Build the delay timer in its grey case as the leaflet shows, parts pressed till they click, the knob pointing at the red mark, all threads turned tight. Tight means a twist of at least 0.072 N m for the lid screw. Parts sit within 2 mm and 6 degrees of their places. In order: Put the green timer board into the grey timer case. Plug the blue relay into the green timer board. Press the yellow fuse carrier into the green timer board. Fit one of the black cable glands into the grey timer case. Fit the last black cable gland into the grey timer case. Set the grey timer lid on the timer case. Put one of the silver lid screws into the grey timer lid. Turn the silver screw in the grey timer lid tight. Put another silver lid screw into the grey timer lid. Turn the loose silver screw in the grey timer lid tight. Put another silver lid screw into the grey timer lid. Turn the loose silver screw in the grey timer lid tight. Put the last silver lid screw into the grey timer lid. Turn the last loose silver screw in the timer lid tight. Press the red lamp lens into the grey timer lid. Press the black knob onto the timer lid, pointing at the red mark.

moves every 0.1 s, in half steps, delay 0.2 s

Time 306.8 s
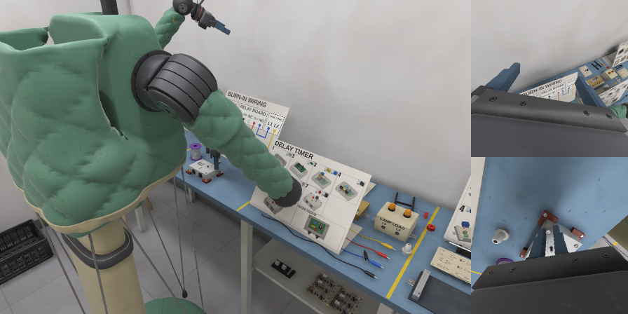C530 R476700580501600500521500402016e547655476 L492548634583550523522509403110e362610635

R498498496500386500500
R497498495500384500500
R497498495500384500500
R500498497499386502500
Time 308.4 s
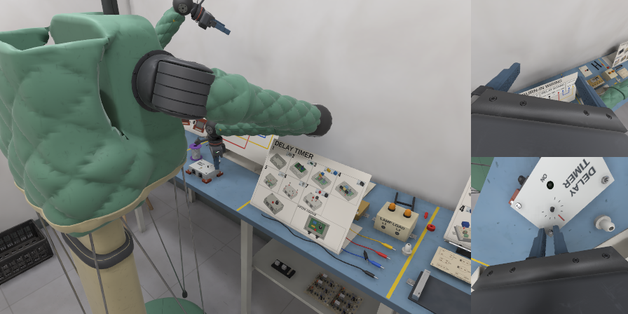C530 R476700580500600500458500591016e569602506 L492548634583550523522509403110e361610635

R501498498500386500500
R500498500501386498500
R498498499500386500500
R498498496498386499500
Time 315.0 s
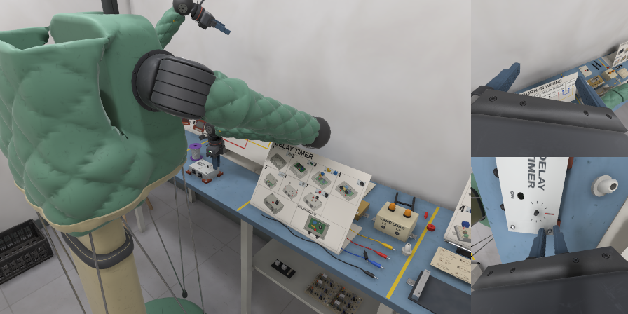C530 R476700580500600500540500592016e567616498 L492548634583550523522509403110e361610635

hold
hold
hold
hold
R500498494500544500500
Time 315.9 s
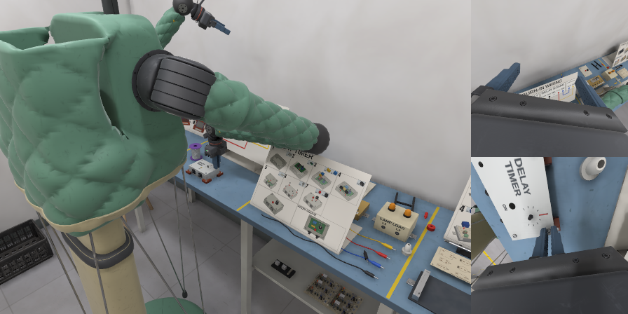C530 R477700580500600500578500562008e566623493 L492548634583550523522509403110e361609635

R498498499500610500500
R498498499502608501500
R500498497502610501500
R500498497500608500500
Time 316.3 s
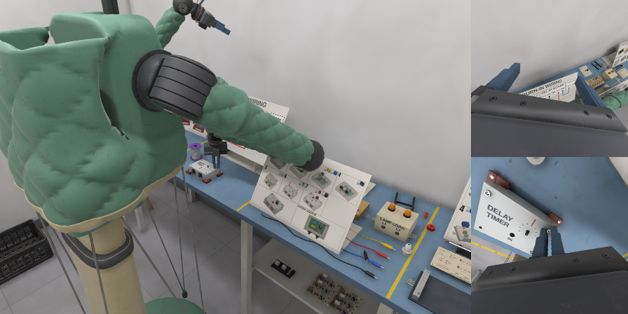C530 R476700580500600500599500487008e560636486 L492548634583550523522509403110e361610635

R501498498500606500500
R501498498501608498500
R501498496501608498500
R501498496500608500500
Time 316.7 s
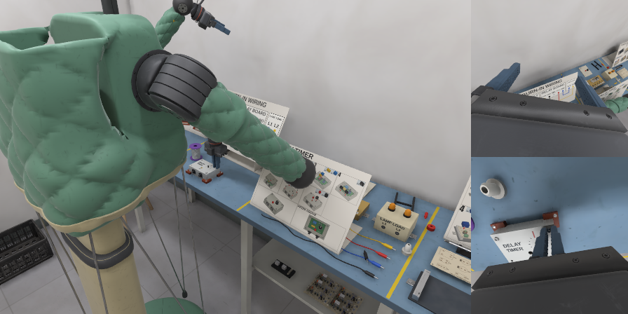C530 R476700581499600500561500421008e552649479 L492548634583550523522509403110e361610635

R501500496500610500500
R502500494498610499500
R502500494498602499500
R502500494498564499500
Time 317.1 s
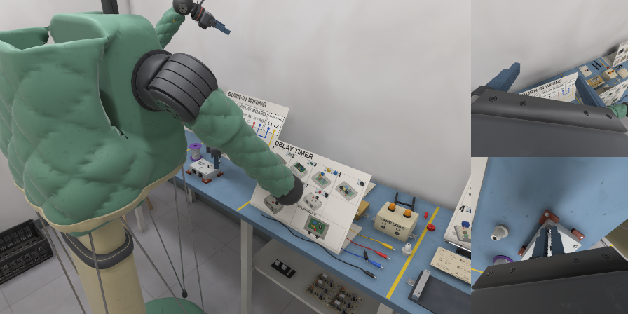C530 R476700581499600501486501401008e539662472 L492548634583550523522509403110e361610635

hold
hold
hold
R501500493498500499511
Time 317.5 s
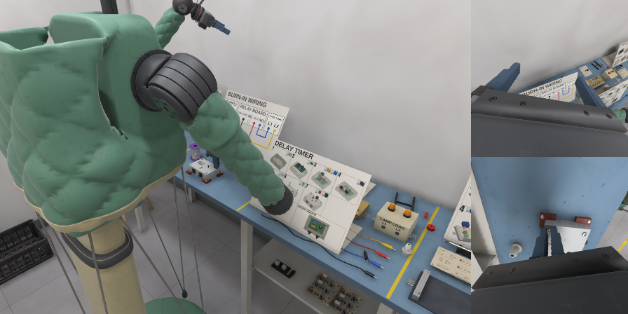C530 R476699581500600501459501409007e534666470 L492548634583550523522509403110e361610635

hold
hold
hold
Re507492514
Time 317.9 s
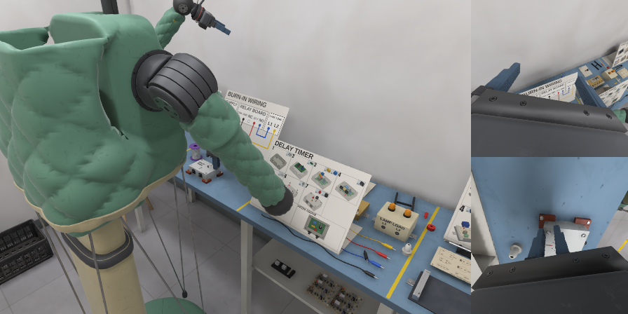C530 R477700580500600500459500409018e534666469 L492548634583550523522509403110e361610635

R498488499e515486519
R498480499e520480520
R500476500e521476521
R501482498e521478518
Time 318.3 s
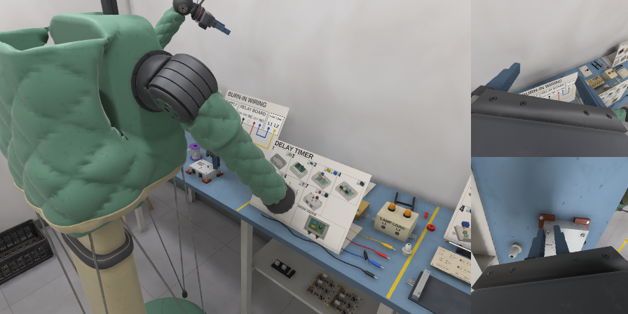C530 R476698580500600500459500409018e537664471 L492548634583550523522509403110e361610635

R500488497e514486515
hold
hold
R500498497
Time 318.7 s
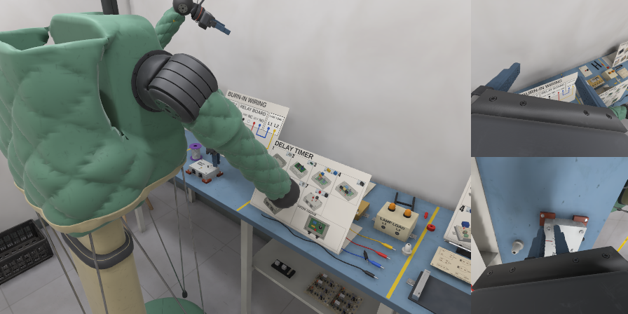C530 R476696581500600500459500409018e540661473 L492548634583550523522509403110e361610635

hold
hold
hold
R501498496
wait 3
Re509488514
Re530468524
Re543454530
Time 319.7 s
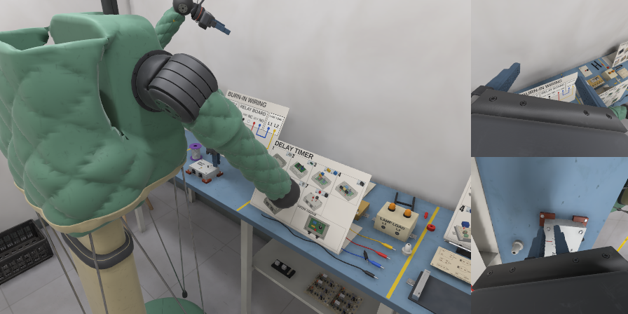C530 R477696580500600500459500409018e541660473 L492548634583550523522509403110e361610635

Re546448532
Re545446534
Re542444534
R498496499e539444534
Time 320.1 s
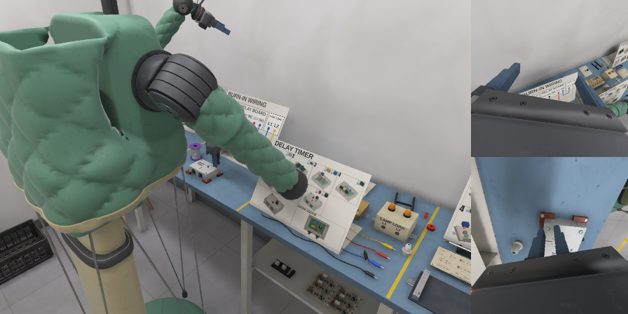C530 R477696580501600500459500409018e551650479 L492548634583550523522509403110e361610635

Re536442537
Re535440536
Re532440536
Re529438536
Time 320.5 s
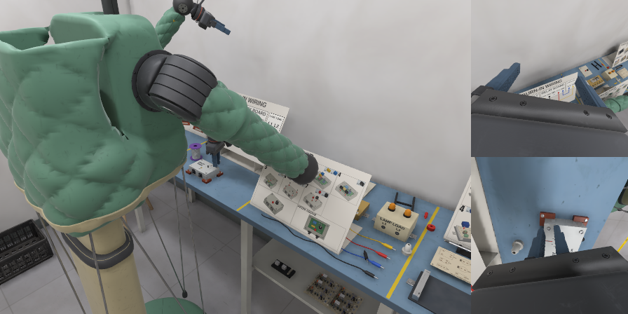C530 R476696580501600500459500409018e559638485 L492548634583550523522509403110e361610635

Re522448533
R501496498
hold
hold
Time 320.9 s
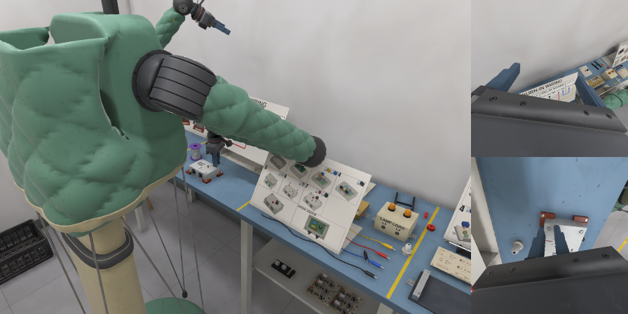C530 R477696580501600500459500409018e564628491 L492548634583550523522509403110e361610635

R500496497500456500500
R500498497500412500500e515450532
R500496497500394500500
R500496497500392500500
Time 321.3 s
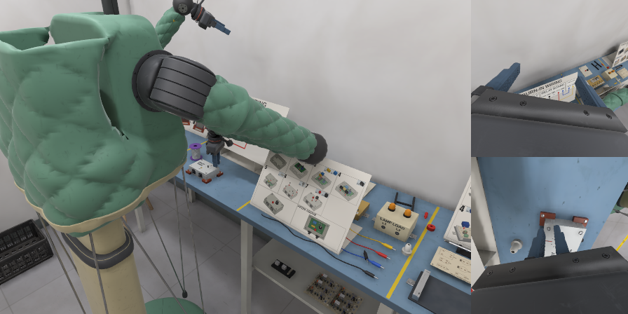C530 R477696580500600500479500402018e566623493 L492548634583550523522509403110e361610635

R500496497500392500500
R500496497500394500500e508444536
R500498497500394500500
R500496497500392500500
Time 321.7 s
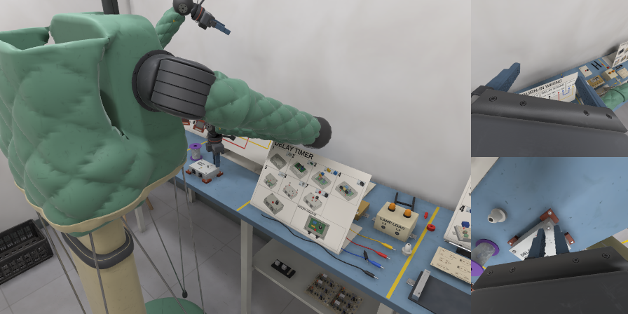C530 R477696580500600500555500416018e569611500 L492548634583550523522509403110e361610635

R500496497498392499500
R500496497498390499500e498446536
R500498497500394500500
R501496498500392500500
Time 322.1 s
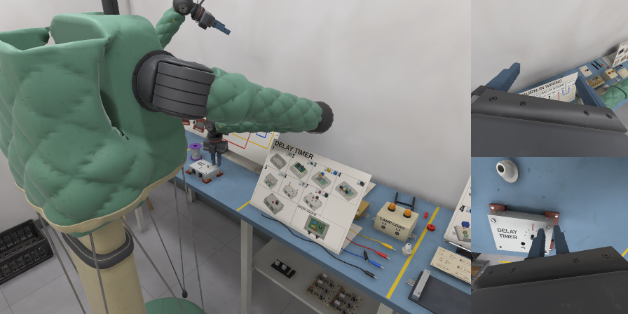C530 R477696580501600500598499480018e570600507 L492548634583550523522509403110e361610635

R500496497499390502500e494450532
R500494497499398502500
R507482495500432500500
R514464493500472500500
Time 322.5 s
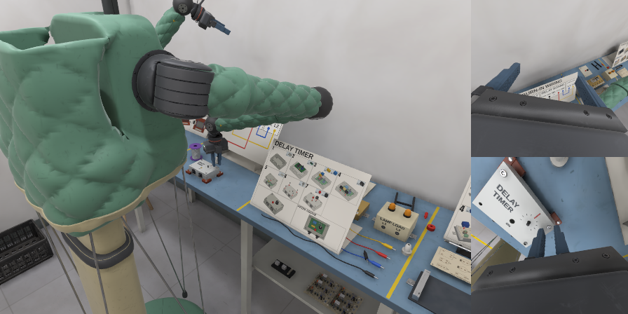C530 R477696580500600500583500556018e569588513 L492548634583550523522509403110e361609635

R524436494500488500500
R535414493500488500500
R539400492500486500500e531428480
R539398492500486500500
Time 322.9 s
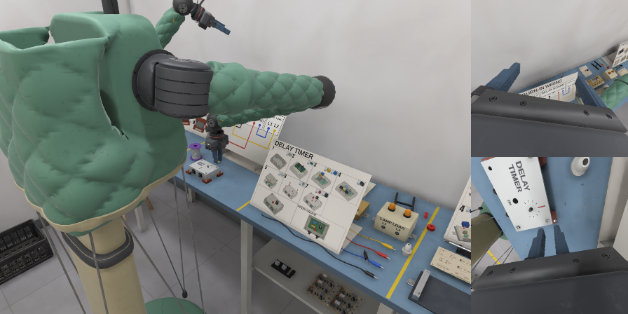C530 R480687580500600500567500574018e574578510 L492548634583550523522509403110e361609635

R541398493500484500500
R545404491500484500500
R549414490500484500500
R557422489498484499500
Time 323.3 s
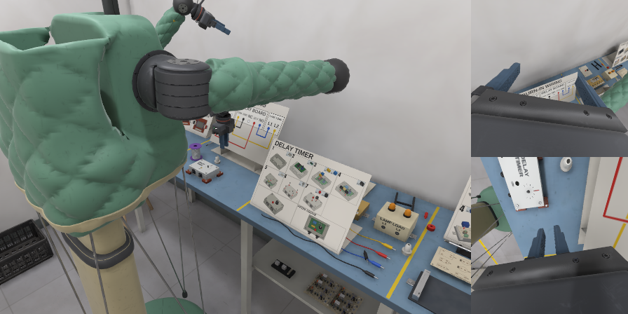C530 R489666579500600501558499581018e581563503 L492548634583550523522509403110e361610635

R566430489498484499500e527450454 Le504504498
R569442489499484502500e527458452
R577452488499484502500
R584462486500486500500
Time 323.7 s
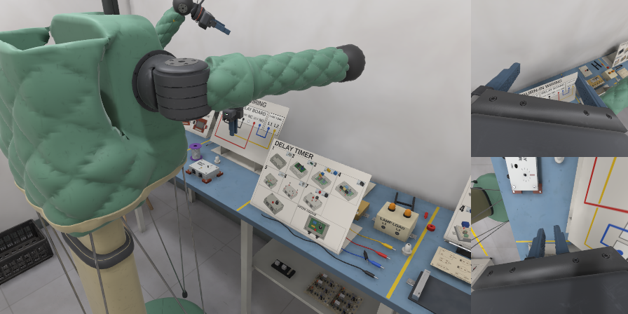C530 R502650577500600500548499588018e588552492 L492548634583550523522509403110e361609635

R590474483500486500500
R598480482500484500500
R605490483498484499500
R608496483500484497500
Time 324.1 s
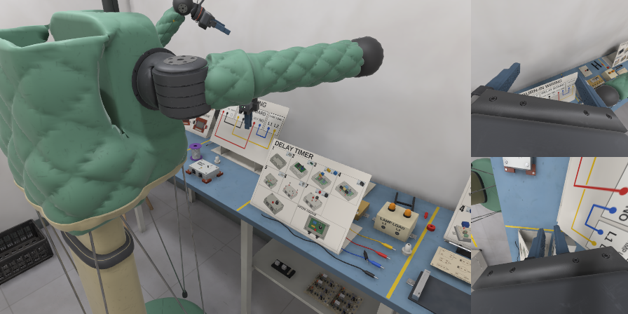C530 R520643575499600500538500592018e594547477 L492548634583550523522509403110e360609635

R608498483501484498500e516500445
R607496482500484500500e515502447
R607496482500484500500e511502454
R607496482500484500500e511506454
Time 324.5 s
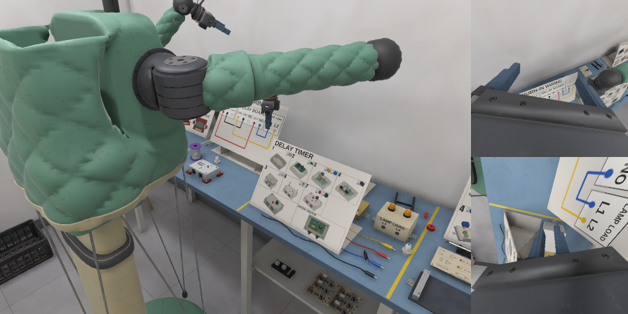C530 R543643572500600500527500596018e598547463 L492548634583550523522509403110e360610635

R607498482500486500500e509510460
R607498482500486500500e508512464
R609498482501484498500e505510473
R608498483501484498500
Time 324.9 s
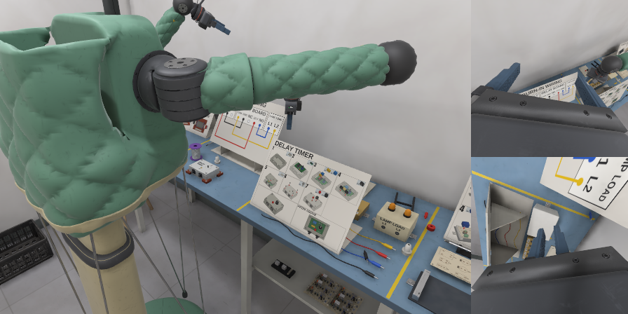C530 R565643568499600500516500599018e601547452 L492548634583550523522509403110e360610635

R609498482501484498500
R607500482500484500500
R612502481498484499500
R611506483498482499500
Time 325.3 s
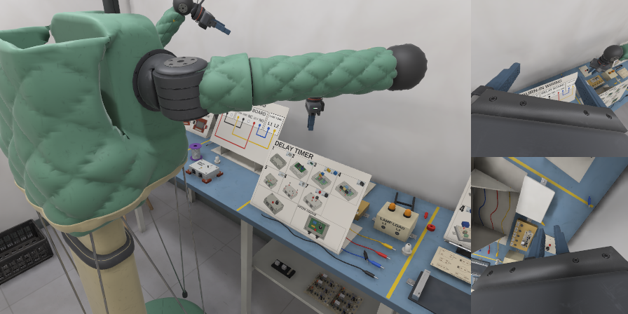C530 R588643565499600501504499600018e602548444 L492548634583550523522509403110e360609635

R602514484501482498500e500520506
R594524484501484498500e499520513
R584534486501484498500
R572542488500484500500
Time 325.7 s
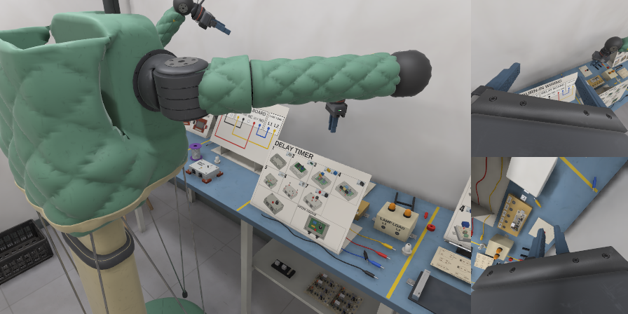C530 R611646562499600500491500600018e602551441 L493548634583550523522509403110e360609635

R560556489500484500500
R549562493500486497500
R535562494500488497500
R522558496501490498500
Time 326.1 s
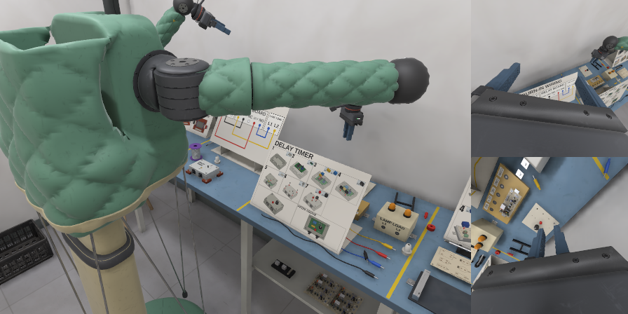C530 R626656560499600500479500598018e602558443 L493548633583550523522509403110e360609635

R517558496501490498500
R518562497500490500500e491540543
R525576498500488500500
R531590501500484500500
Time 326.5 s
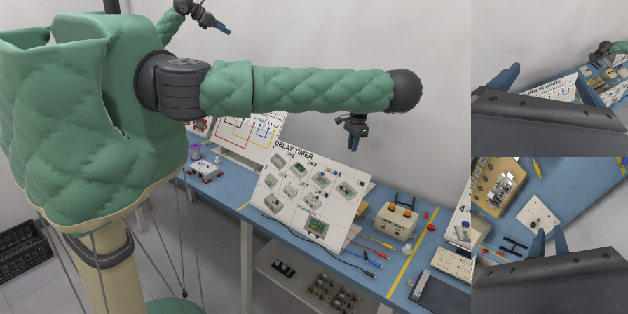C530 R632670559500600500472500596018e601564446 L493548633583550523522509403110e360609635

R526580504501486498500
R520552510501490498500
R518534513501490498500
R517524515500492497500
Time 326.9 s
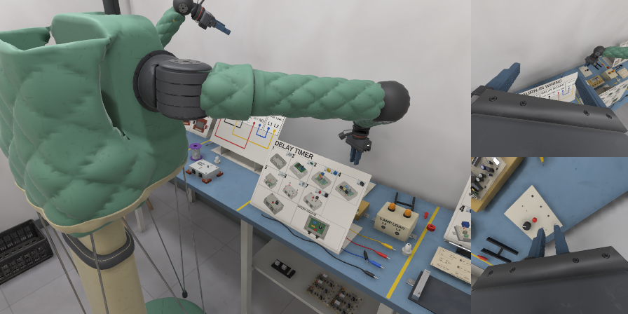C530 R638687560499600500463500593018e599574453 L493548634583550523522509403110e360609635

R509514511
R502502504500498500500
hold
hold
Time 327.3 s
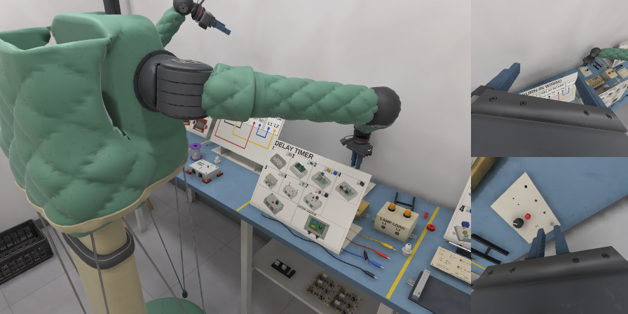C530 R641692563500600500459500591018e598577458 L492548633583550523522509403110e360609635

hold
hold
R498496499
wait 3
R503502503
R508508507
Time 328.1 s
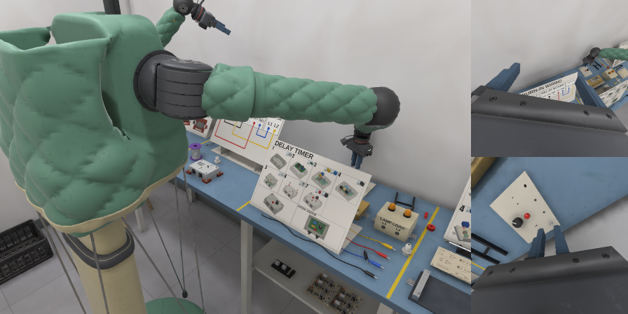C530 R641692563499600500458500591018e598577458 L492548634583550523522509403110e360609635

R508512509
R505510507
R502504501
R501498498
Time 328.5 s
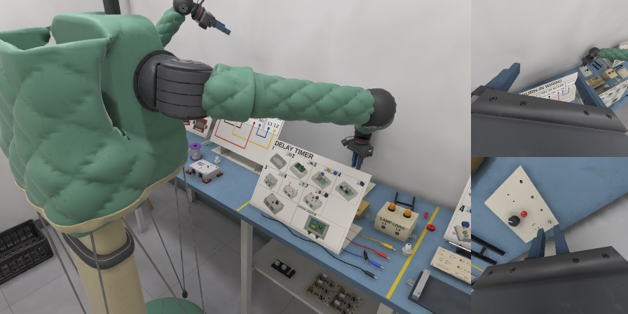C530 R642694565499600500458500591018e597580461 L493548634583550523522509403110e360609635

hold
hold
hold
hold
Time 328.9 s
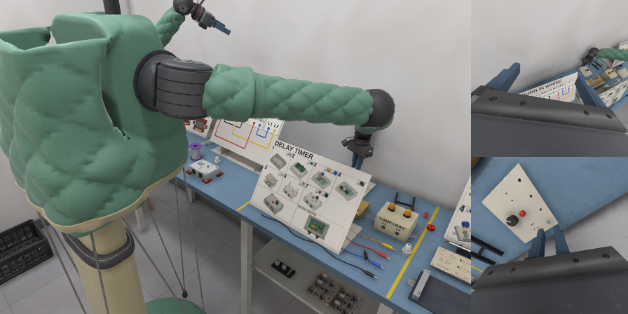C530 R643694565499600500458500591018e597580461 L492547633583550523522509403110e360609635

hold
R498510499
R498522496
R498532496
R500534497501500498500
R497534497
